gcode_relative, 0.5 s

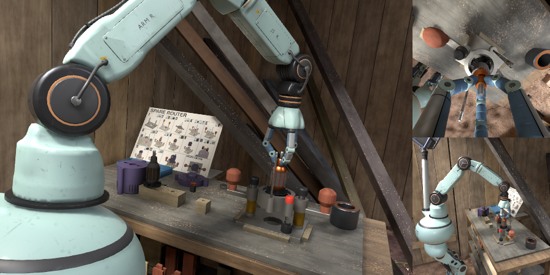R 356 -411 216, 2 1 -100, -20 -98 -1, 14, tips 0 -15 146, 12 7 147, -13 8 146. Base. Camera -543 -317 422, 97 13 -18, 15 -98 9

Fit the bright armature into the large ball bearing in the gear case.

G91 G1 X-0.2 Y0.0 Z-18.2 A0.0 B0.0 C0.0 S0.1
